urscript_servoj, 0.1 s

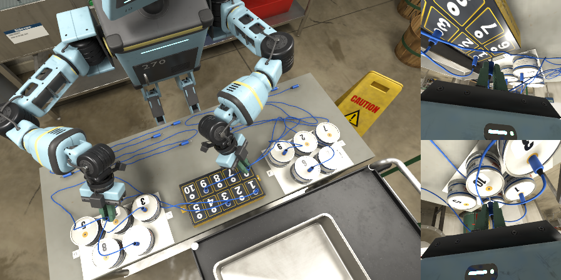R joints 111 55 -84 104 55 -86 78, 601 -349 121, 50 -27 -82, 48 88 0, 12. L joints 125 13 -105 83 69 -91 111, 617 108 116, 43 37 -82, -65 76 0, 11. Torso joints 430. Base. Camera 825 -92 876, -41 15 -90, 37 93 -1
servoj([1.9288, 0.9516, -1.4650, 1.8162, 0.9544, -1.5025, 1.3668]) # right
rq_move(228) # right
servoj([2.1749, 0.2297, -1.8246, 1.4501, 1.2017, -1.5958, 1.9352]) # left
rq_move(229) # left
set_torso([0.430])
set_base([0.000, 0.000, 0.0000])

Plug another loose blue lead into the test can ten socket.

servoj([1.9251, 0.9528, -1.4654, 1.8160, 0.9538, -1.4994, 1.3687]) # right
rq_move(255) # right
servoj([2.1719, 0.2294, -1.8262, 1.4527, 1.1993, -1.5960, 1.9399]) # left
rq_move(255) # left
set_base([0.000, 0.000, 0.0001])
